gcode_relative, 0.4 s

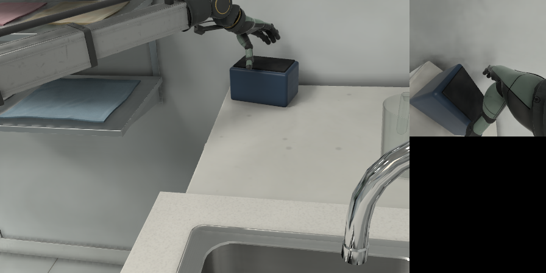R 801 -599 123, -2 -45 -89, 97 -24 10, 96, tips 15 -35 107, 21 129 108, 4 129 109, -13 130 105. Camera -465 -744 589, 85 22 -49, 21 -97 -7

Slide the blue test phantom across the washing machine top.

G91 G1 X1.6 Y1.3 Z-24.3 A-0.1 B-0.1 C-0.2 S96.0
M100 (thumb) -0.1 9.7 6.8
M100 (index) 0.0 -7.3 6.0
M100 (middle) 0.0 -8.0 6.3
M100 (ring) 0.0 -6.8 5.2
